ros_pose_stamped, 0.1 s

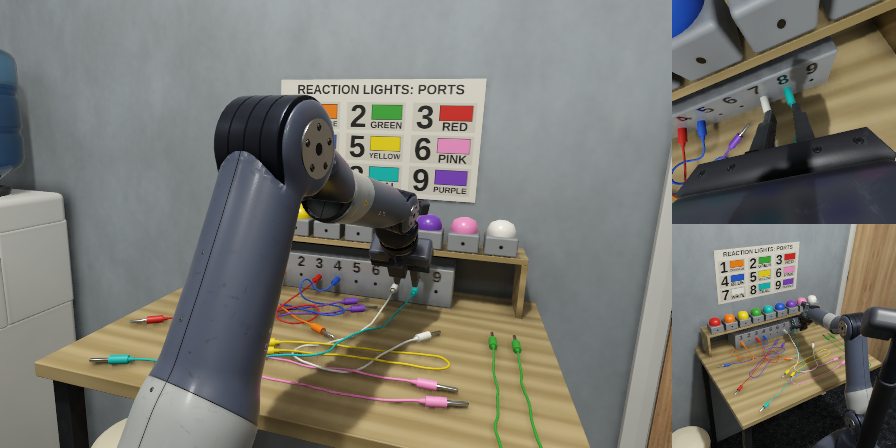R 692 -118 893, 67 -5 -74, -8 -100 -1, 26. Base. Camera -175 -219 1175, 94 28 -20, 29 -96 3
pose: {position: {x: 0.6921, y: -0.1176, z: 0.8927}, orientation: {x: 0.932, y: -0.040, z: 0.360, w: 0.012}}
gripper: {position: 0.0256}
base: {forward: 0.0000, left: 0.0000, turn_left: 0.000}

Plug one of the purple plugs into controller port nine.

pose: {position: {x: 0.6828, y: -0.0968, z: 0.8943}, orientation: {x: 0.925, y: -0.137, z: 0.351, w: 0.051}}
base: {forward: 0.0001, left: 0.0000, turn_left: 0.000}
